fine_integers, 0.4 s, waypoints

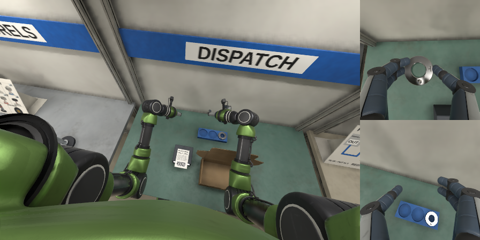R 592 -120 1114, 73 15 -67, 33 -93 14, 72, tips 0 -45 146, 12 44 146, -12 44 147. L 557 157 1064, 55 3 -84, -8 -99 -9, 48, tips 0 33 144, 12 -28 146, -12 -36 146. Base. Camera 100 20 1778, 49 9 -87, 19 -98 0
59227,-11986,111386,-28052,-5705,-12814,7207,0,-4542,14568,1151,4359,14628,-1151,4392,14672,55659,15666,106398,-29445,1633,-8725,4757,0,3256,14416,1152,-2787,14617,-1151,-3636,14644,0,0,0

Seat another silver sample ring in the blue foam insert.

59191,-12476,111394,-28022,-5685,-12811,7205,0,-4515,14568,1151,4363,14628,-1152,4453,14671,55606,15223,106563,-29411,1642,-8713,3279,0,154,13412,1151,-580,13897,-1152,-431,13741,-13,-92,-1
